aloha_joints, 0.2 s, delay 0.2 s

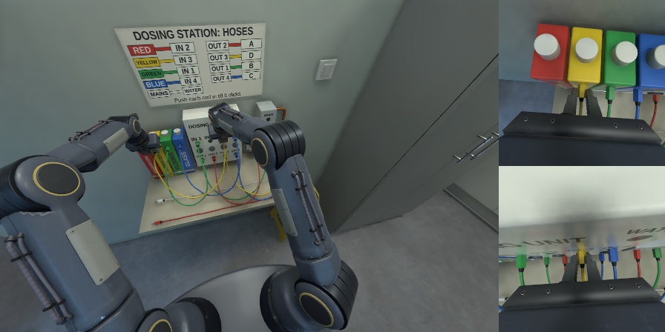R joints -29 54 -20 58 -14 49 22, 694 -54 209, 49 0 -87, 1 -100 0, 16. L joints -2 42 -3 63 -22 47 6, 694 256 208, 48 0 -88, 0 -100 0, 16. Torso joints 493. Base. Camera 46 -19 706, 66 -17 -73, -25 -97 0
[-0.032, 0.736, -0.047, 1.102, -0.385, 0.820, 0.104, 0.14, -0.514, 0.937, -0.352, 1.009, -0.248, 0.851, 0.387, 0.14, 0.493, 0.000, 0.000, 0.000]

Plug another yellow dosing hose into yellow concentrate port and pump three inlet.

[-0.034, 0.712, -0.048, 1.137, -0.387, 0.790, 0.111, 0.25, -0.528, 0.911, -0.358, 1.055, -0.257, 0.811, 0.392, 0.25, 0.493, 0.001, 0.000, 0.000]
